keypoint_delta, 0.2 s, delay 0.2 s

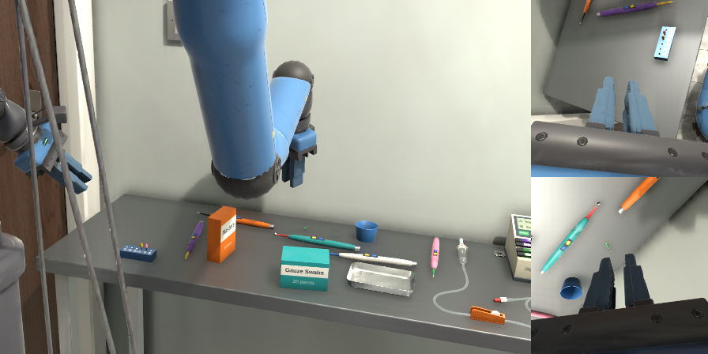R 76 406 1207, 7 96 28, -62 -18 76, 16. L -337 400 1105, 62 72 32, -10 47 -88, 16. Camera 533, 2 32 95, 100 -5 0

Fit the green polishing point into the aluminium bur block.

R550528540509500485498508476 L500500500
